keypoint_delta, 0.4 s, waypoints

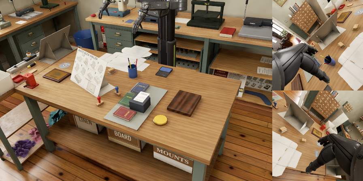R -358 743 2283, 0 100 0, -72 0 -69, 81, tips 13 -10 103, 18 89 104, 3 90 105, -11 90 102, -24 88 86. L -45 776 1966, 0 100 0, 72 0 69, 81, tips 13 10 103, 18 -89 104, 3 -90 105, -11 -90 102, -24 -88 86. Base. Camera 1155, -4 58 81, 100 7 0

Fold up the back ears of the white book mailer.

R500500501 L500500501499499499499499499 B557447534
